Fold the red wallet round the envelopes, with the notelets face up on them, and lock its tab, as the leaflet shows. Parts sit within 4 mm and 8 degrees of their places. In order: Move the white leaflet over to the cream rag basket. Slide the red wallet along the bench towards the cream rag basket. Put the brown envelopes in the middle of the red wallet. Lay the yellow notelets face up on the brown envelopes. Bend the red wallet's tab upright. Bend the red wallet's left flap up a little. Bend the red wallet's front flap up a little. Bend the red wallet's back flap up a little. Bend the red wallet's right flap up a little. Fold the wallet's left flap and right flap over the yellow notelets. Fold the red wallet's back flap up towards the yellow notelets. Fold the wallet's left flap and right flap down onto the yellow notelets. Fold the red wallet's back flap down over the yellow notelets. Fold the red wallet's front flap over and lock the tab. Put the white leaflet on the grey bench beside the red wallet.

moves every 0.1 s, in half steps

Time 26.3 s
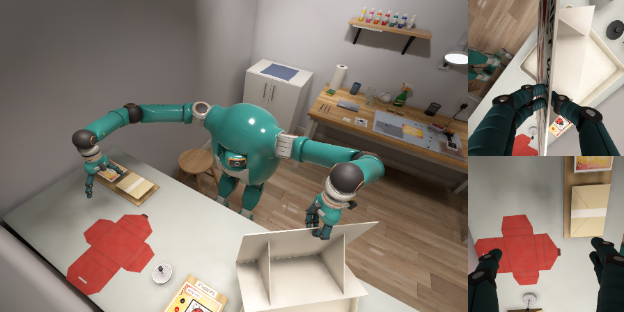C543 R378692402500600500549500587126t500425646i512574647m488574647e391651473 L574652334500600498516498401000t500508645i512493646m488493646e621627382

L532500481
L521500488500496500500
L510498495
hold
hold
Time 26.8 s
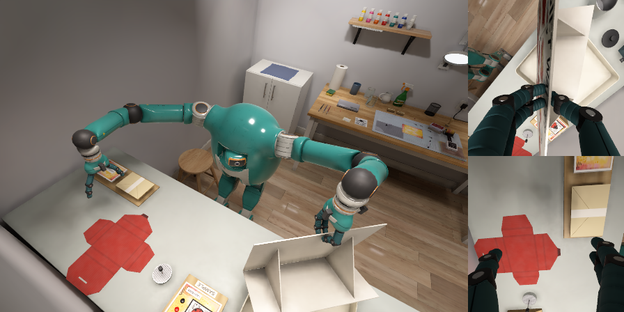C543 R378692402500600500549500587126t500425646i512574647m488574647e391651473 L579653331501600498519498402000t500508645i512493646m488493646e622627382

hold
L497500508498500500500
L496504520496500500500
L493506534494500500500
L493510542492500499500
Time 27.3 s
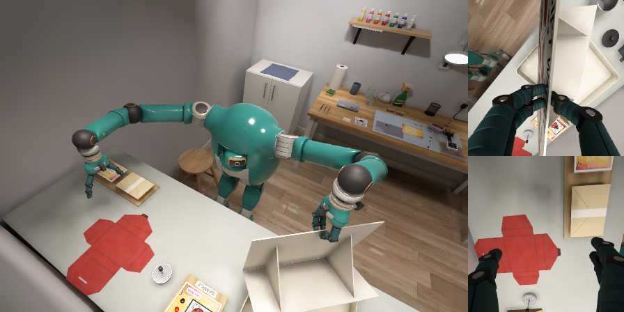C543 R378692402500600500549500587126t500425646i512574647m488574647e391651473 L578654334501600496519496402000t500508645i512493646m488493646e624628384

L493512542494500500500
L493512534496500500500
L497512514
L501514492502500500500
L504516472508500501500
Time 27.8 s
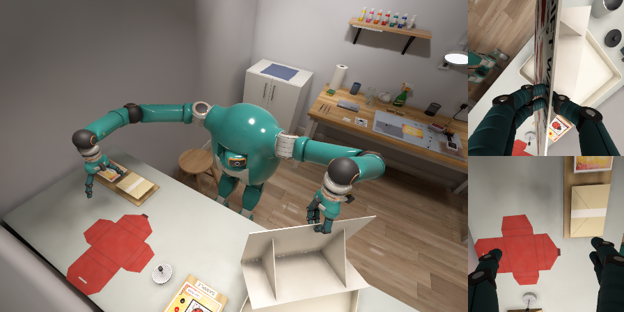C543 R378692402500600500549500587126t500425646i512574647m488574647e391651473 L577657340501600493519493402000t500508645i512493646m488493646e628630387

L508514456512500503500
L508514447514500503500
L511514443516502503500e464486471
L511516441518502503500e456482468
L511520443518500503500e455490466
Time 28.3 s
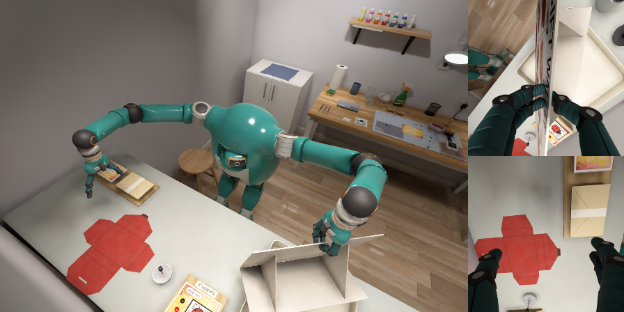C543 R378692402500600500549500587126t500425646i512574647m488574647e391651473 L579661327498600507518508402000t500508645i512493646m488493646e620628381

L508524447516500503500
L508526452516500501500
L507526460514500501500
L507520468510500501500
L506512478506500500500
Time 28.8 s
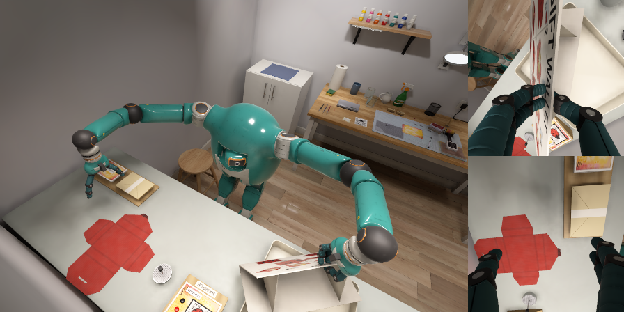C543 R378692402500600500549500587126t500425646i512574647m488574647e391651473 L581667315496598521518522404000t500508645i512493646m488493646e607628371

L503508486504500500500
hold
L500502498
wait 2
L500502500t500492497i500506498m500506498
Lt500499500i500501500m500501500
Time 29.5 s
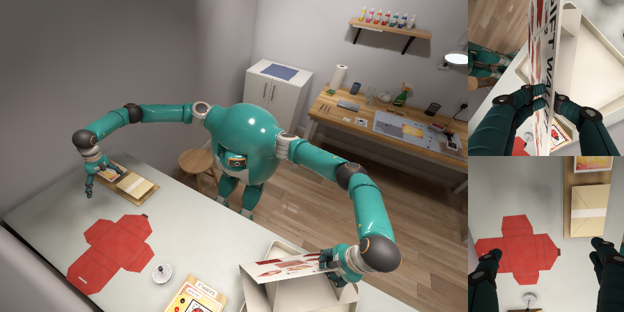C543 R378692402500600500549500587126t500425646i512574647m488574647e391651473 L582668313495597523518524405000t500509645i512493646m488493646e604629369

Lt500501500i500498500m500498500
Lt500502500i500497500m500497500
R500500500 Lt500503499i500496499m500496499
Lt500508499i500492500m500491500
Lt500516500i500483501m500483501
Lt500516500i500484501m500484501
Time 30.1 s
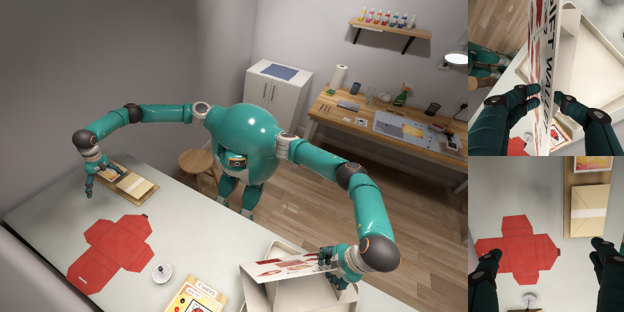C543 R378692402500600500549500587126t500425646i512574647m488574647e391651473 L582668313495597523518524404023t500521645i512481646m488481646e604629369

hold
Lt500505500
hold
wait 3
L500494498498500500500
L502486494494500500500
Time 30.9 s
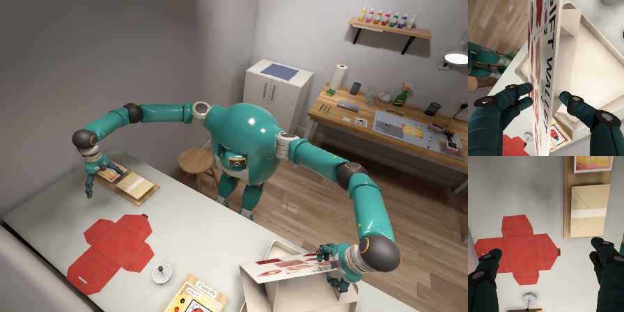C543 R378692402500600500549500587126t500425646i512574647m488574647e390651473 L582668313495597523518523404039t500529645i512473647m488473647e604628369

L503476488486500497500
L503466486480500496500
L501458488476500496500
R500502498 L499454494472500496500t500504500i500496500m500496500
R505508492 L493456511470506496500t500510500i500490500m500490500
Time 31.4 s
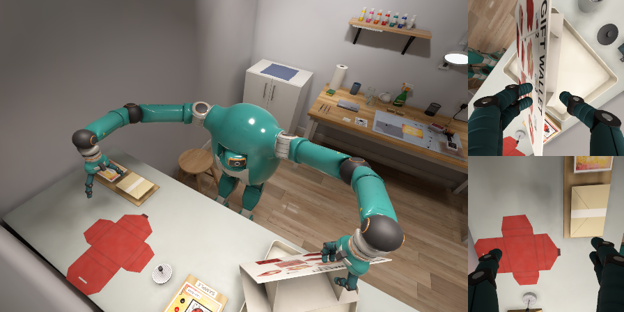C543 R378692402500600500549500587126t500425646i512574647m488574647e391651473 L582659310499600504518505402040t500529645i512472647m488472647e608625373

R509518483 L485464533470512496500i500490500
R517534467 L475476558474520496500
R524546456500498500500 L466486577480528498500
R526554448 L455498585484538501500
R529556446500498500500 L451510584490544503500
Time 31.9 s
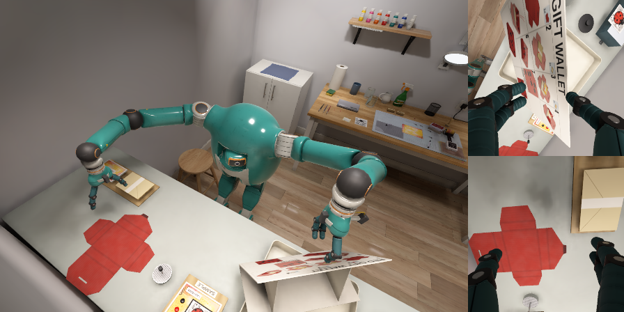C543 R382702393500600500548500588126t500425646i512574647m488574647e393655465 L575653325499598481496481402058t500538645i512463647m488463647e623627383

R529558446 L445524580496552504500
R529556446498498500500 L438534575500560506500
R529556446498498500500 L434542571501564506500
R528556448 L434546569501564506500
R526556454500498500500 L436546567501566506500
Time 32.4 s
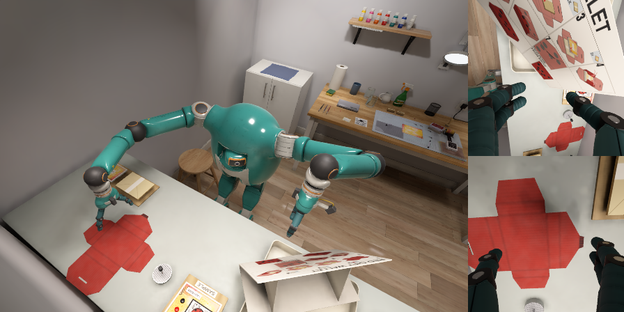C543 R390717379500600500547500588126t500425646i512574647m488574647e399663452 L558662345485597483448478418058t500538645i512463647m488463647e629631388

R521552462 L436546567503566508500
R516548471 L434546567503564508500
R514544477 L430548566501564506500
R509534485 L426552568501562506500e477488482
R507522491 L422556568501560506500
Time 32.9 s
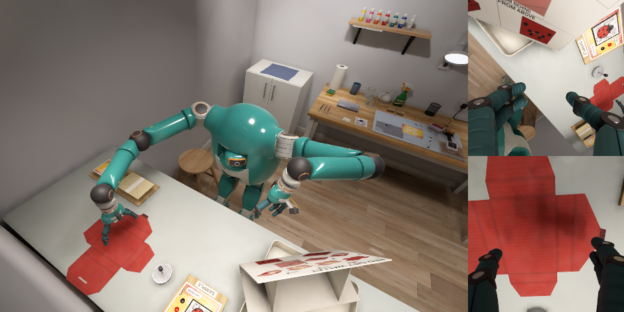C543 R395729371500600500546500589126t500425646i512574647m488574647e405669445 L540675363473596498412475460058t500538645i512462647m488463647e626630385

L420560568501560506500
R500502498 L418568567501560506500
L416568567501558506500
L414568567501558506500e412488445
L418564565501556506500e402492448
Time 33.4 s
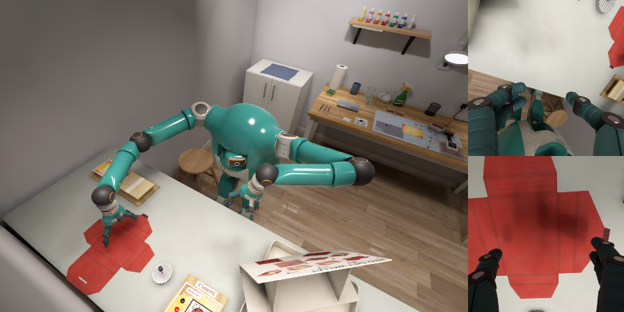C543 R395730370500600500546500589126t500425646i512574647m488574647e405669444 L518692382472595515405470512058t500538645i512462647m488463647e608626372

R500500500 L425558560501550506500
L442546545501538506500
L463528529500526504500
L483512515
L494504503500502502500
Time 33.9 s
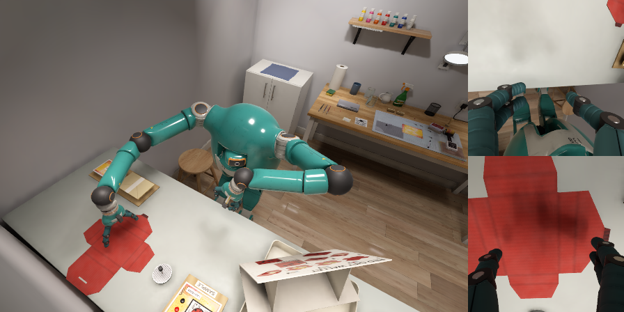C543 R395730370500600500546500589126t500425646i512574647m488574647e405669444 L505702393475594524415467540058t500538645i512462647m488463647e590628364

hold
hold
R500512498 L500500500500500500500
R500524498
R498538498
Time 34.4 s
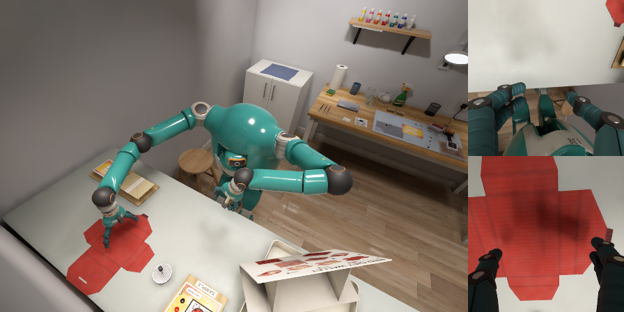C543 R395733370500600500546500589126t500425646i512574647m488574647e406670444 L504703393474594524415466540058t500538645i512462647m488463647e590628364

R498546498
R500542498
R500530500500498500500
R506518502500494500500
R511512507500488500500
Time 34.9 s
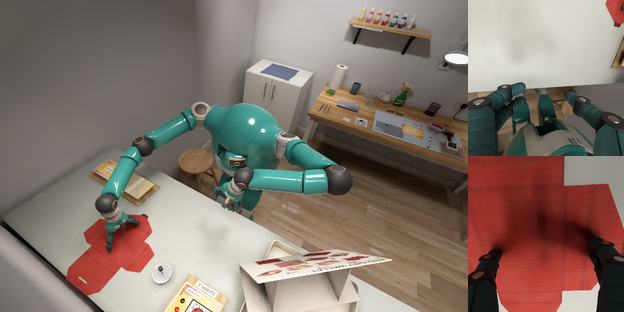C543 R395741370500600500544500590126t500425646i512574647m488574647e407675443 L504702393474594524415466540058t500538645i512462647m488463647e590628364

R515508511500482502500
R521508516500478502500 L500500500
R525508518500478500500
R527508518498478500500
R533506517498482500500
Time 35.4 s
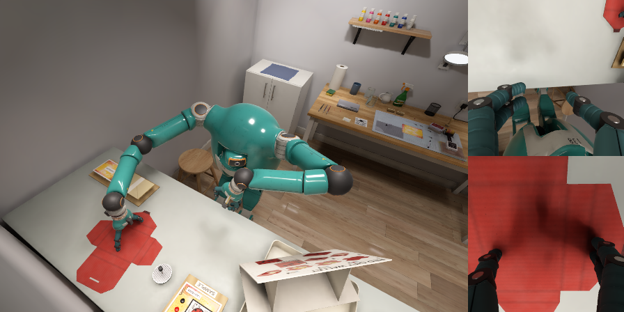C543 R401742373500600500527500596126t500425645i512574646m488574647e404675447 L504703393474594524415466540058t500538645i512462647m488463647e590628364

R539508517498486500500
R545508518
R549506518
R555506517498504500500
R557508515498510500500i500498501
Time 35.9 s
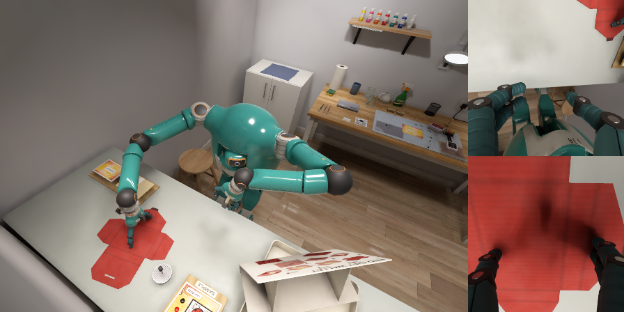C543 R411742377500600500521500598126t500425645i512575646m488574646e402676451 L504703393474594524415466540058t500538645i512462647m488463647e590628364

R557508515500516500500
R559508517500520500500
R561508517498526500500
R561508517498530498500
R563508515498532498500i500497501
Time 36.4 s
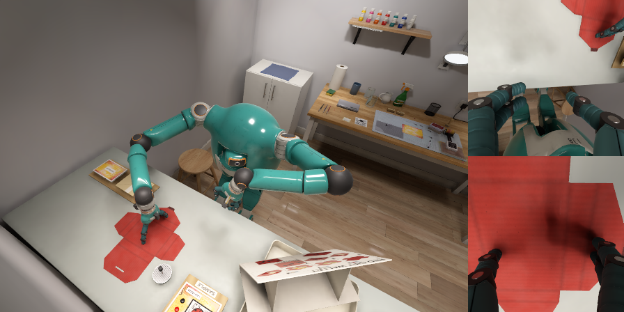C543 R427742381500600500540500592126t500425645i512575646m488574646e402677451 L504702393474594524415466540058t500538645i512462647m488463647e590628364

R563508515498532500500
R563508515500534500500
R563508517500534500500
R563508517500534500500
R563508517500532500500
